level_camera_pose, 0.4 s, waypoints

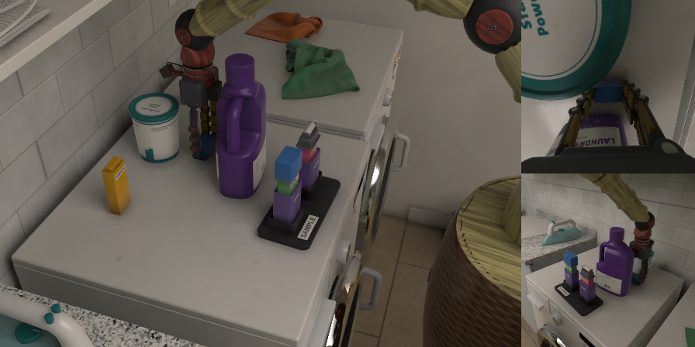R -129 803 1120, 0 100 1, 39 -1 92, 55. Camera 835, 0 62 78, 100 0 0
R468701530500600501539499592055

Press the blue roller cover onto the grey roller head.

R468699531500600501539499592043
